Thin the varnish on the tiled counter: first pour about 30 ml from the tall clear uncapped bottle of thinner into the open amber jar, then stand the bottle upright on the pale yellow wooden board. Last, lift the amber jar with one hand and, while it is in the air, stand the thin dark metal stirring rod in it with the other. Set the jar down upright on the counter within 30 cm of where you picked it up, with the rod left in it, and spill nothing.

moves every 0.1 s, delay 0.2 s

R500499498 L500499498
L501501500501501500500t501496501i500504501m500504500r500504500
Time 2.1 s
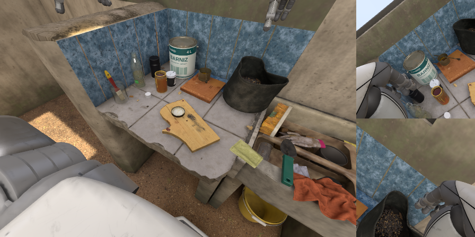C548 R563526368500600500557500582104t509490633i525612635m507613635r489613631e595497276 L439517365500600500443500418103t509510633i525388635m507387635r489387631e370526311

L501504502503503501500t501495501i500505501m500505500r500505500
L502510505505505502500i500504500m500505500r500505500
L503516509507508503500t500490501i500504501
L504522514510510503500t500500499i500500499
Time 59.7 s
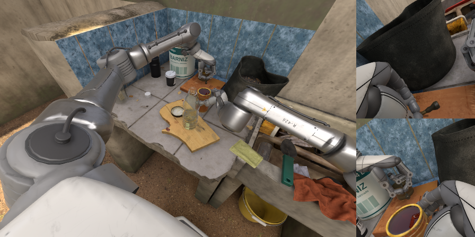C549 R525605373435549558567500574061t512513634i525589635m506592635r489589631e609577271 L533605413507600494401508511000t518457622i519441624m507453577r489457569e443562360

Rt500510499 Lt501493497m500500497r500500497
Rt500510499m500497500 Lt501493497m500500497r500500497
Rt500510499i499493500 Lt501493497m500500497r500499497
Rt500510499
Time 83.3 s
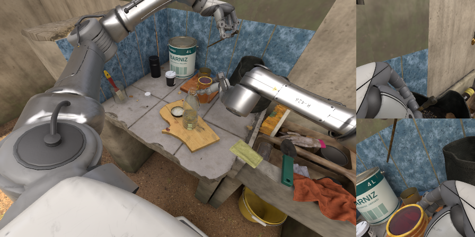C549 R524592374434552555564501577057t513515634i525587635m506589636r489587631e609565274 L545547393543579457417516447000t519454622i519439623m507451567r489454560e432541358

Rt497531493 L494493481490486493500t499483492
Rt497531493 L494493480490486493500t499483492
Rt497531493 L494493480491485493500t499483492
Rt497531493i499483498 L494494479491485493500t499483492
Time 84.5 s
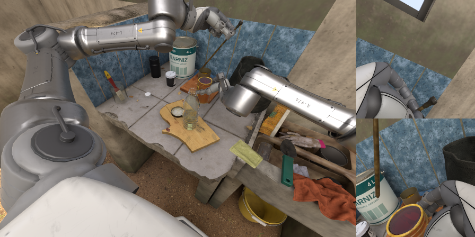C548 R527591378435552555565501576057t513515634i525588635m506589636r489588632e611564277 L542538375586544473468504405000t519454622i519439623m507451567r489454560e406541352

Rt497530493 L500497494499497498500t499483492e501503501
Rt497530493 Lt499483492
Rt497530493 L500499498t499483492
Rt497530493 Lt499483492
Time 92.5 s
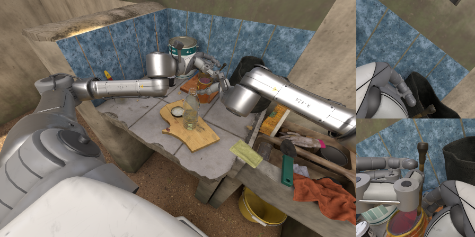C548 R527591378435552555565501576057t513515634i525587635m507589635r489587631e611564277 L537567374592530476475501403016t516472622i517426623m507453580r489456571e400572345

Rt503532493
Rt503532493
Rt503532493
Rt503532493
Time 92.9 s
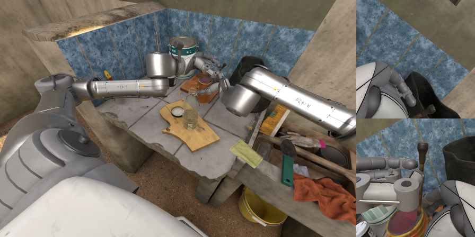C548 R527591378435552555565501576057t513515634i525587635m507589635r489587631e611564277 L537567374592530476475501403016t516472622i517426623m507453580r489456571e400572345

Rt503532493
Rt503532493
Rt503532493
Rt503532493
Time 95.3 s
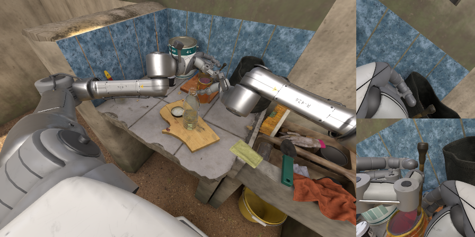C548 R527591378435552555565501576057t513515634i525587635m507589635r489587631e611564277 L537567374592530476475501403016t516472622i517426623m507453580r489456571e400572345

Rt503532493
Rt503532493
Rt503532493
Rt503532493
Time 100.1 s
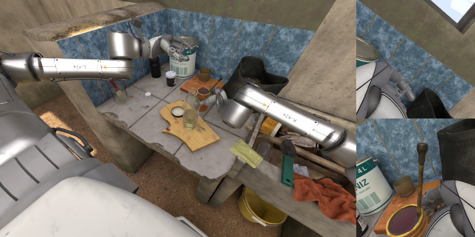C548 R527605378435552555565501576085t510500634i525601635m507601636r489601632e610573275 L509555381592530476475501403038t513487628i516411629m507453580r489456571e378543327

R513488488i500503500
R517483484t500499500
R522477480
R525471477
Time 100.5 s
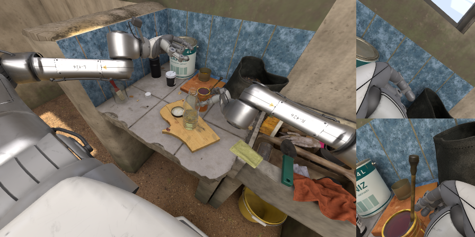C548 R531602375435552555565501576094t510496634i525606636m507607636r489607632e613572273 L509555381592530476475501403038t513487628i516411629m507453580r489456571e378543327

R524469478
R521471481
R515476486
R509483491
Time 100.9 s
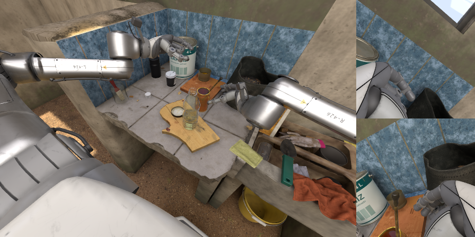C548 R540590367435552556565501576095t510496634i525607635m507607636r489607632e623565266 L509555381592530476475501403038t513487628i516411629m507453580r489456571e378543327

R505490495
hold
hold
hold
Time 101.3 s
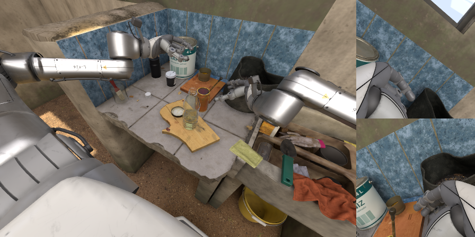C548 R544585364435552555565501576095t510496634i525607635m507607636r489607632e627559262 L509555381592530476475501403038t513487628i516411629m507453580r489456571e378543327

hold
hold
hold
hold
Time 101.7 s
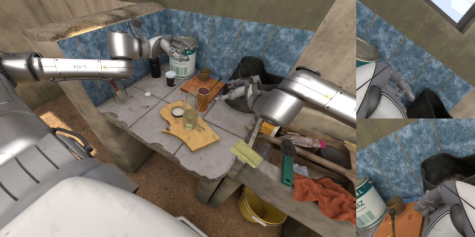C548 R544585364435552555565501576095t510496634i525607635m507607636r489607632e627559261 L509555381592530476475501403038t513487628i516411629m507453580r489456571e378543327

hold
hold
hold
hold
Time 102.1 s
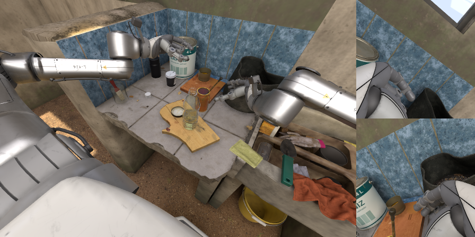C548 R544585364435552555565501576095t510496634i525607635m507607636r489607632e627559261 L509555381592530476475501403038t513487628i516411629m507453580r489456571e378543327

hold
hold
hold
hold
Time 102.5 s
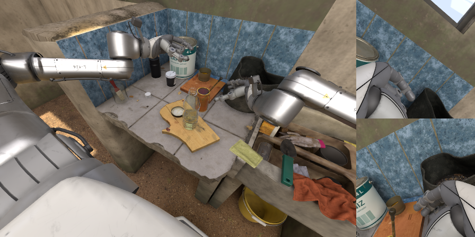C548 R544585364435552555565501576095t510496634i525607635m507607636r489607632e627559262 L509555381592530476475501403038t513487628i516411629m507453580r489456571e378543327

hold
hold
hold
hold
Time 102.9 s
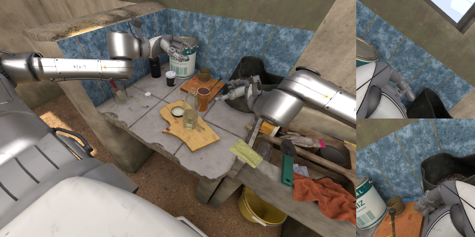C548 R544585364435552555565501576095t510496634i525607635m507607636r489607632e627559262 L509555381592530476475501403038t513487628i516411629m507453580r489456571e378543327

done
